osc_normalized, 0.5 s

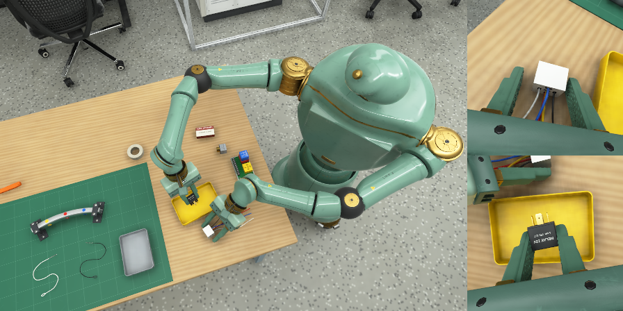R 607 -316 70, 13 35 -93, 94 -34 0, 27. L 653 -208 16, 73 -22 -64, -29 -96 -1, 51. Camera 784 -22 1035, -36 -25 -90, -56 83 -1

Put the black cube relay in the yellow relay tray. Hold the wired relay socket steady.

[-0.003, -0.008, 0.000, 0.000, 0.000, -0.001, 0.69, -0.128, 0.027, 0.161, -0.005, -0.013, -0.001, 0.06]
